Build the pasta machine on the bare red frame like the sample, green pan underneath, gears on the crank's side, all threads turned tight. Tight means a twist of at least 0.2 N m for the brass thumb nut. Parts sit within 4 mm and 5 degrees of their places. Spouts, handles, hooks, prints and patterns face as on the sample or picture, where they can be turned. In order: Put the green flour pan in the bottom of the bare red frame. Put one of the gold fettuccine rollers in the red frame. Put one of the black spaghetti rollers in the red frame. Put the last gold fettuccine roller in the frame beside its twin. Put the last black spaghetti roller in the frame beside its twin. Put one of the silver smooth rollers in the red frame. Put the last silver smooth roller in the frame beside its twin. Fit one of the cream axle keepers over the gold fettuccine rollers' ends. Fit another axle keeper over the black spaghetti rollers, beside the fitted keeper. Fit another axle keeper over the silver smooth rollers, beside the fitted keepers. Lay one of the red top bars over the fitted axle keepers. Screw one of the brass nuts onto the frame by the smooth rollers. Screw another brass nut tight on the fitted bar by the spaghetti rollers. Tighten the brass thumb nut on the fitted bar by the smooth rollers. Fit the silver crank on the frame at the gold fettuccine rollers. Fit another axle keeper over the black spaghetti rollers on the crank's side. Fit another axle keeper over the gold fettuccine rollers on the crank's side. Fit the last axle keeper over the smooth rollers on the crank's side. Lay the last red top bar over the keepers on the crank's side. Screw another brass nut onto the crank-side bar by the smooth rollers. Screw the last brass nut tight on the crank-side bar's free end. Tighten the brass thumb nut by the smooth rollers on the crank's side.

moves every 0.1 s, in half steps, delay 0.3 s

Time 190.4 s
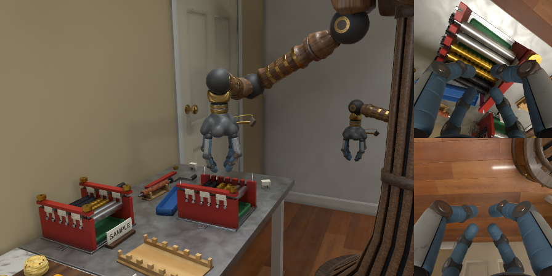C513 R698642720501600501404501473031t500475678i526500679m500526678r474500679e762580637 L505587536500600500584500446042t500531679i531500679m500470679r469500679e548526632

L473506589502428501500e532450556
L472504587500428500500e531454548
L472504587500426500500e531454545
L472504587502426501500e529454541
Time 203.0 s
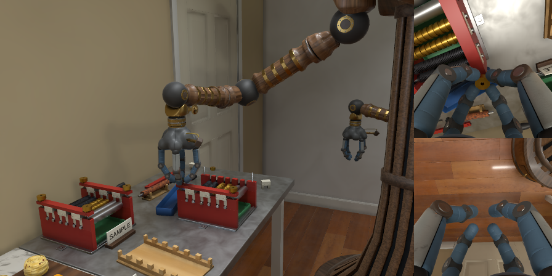C513 R698642720501600501404501473031t500475678i526500679m500526678r474500679e762580637 L472596528500600500488500401021t500520678i521501678m501479678r480500677e538535607

Lt500496498i494499497m500507497r505500498
Lt500500499i501500500m500499500r500500499
L501496498499470502500t500501500r499500500
L501496498499428502500t500502500i501500500m500499500r498500500e486470514
L503496500500406500500t500503500i502500500m500499500
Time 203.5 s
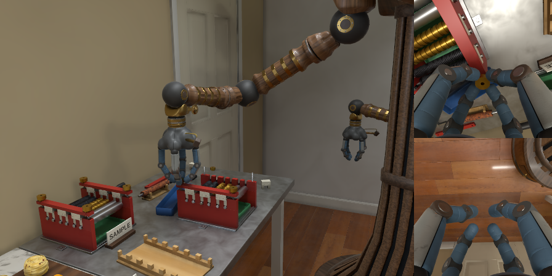C513 R698642720501600501404501473031t500475678i526500679m500526678r474500679e762580637 L472596528501600500488500401023t500521678i522501678m501478678r479500678e538535607

L503496500500400500500t500504500i503500500m500497500r496500500e482460516
L503498500500400500500
L502498501500402500500e486464512
L503498500500404500500t500502500i501499500m499498500r498500500
